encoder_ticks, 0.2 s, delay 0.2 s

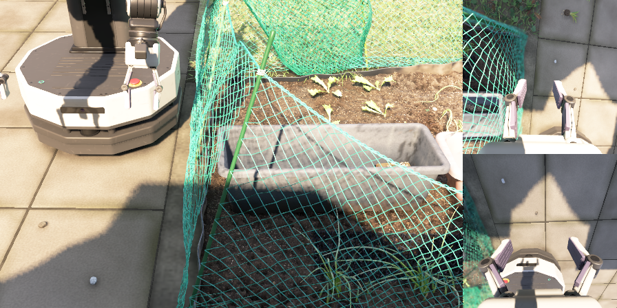R joints 121 -17 74 12 -47 7, 641 -105 467, 0 0 -100, 0 -100 0, 96. L joints 127 5 92 7 -12 -7, 675 271 475, 38 -5 -92, 6 -100 7, 50. Torso joints 207. Camera 1712 480 1081, -81 -1 -58, -1 100 1
3424,1856,2885,2181,1515,2123,96,3488,2102,3095,2129,1908,1969,50,207

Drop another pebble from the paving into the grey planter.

3424,1856,2885,2181,1514,2122,96,3340,1992,3011,2350,2076,1869,50,207
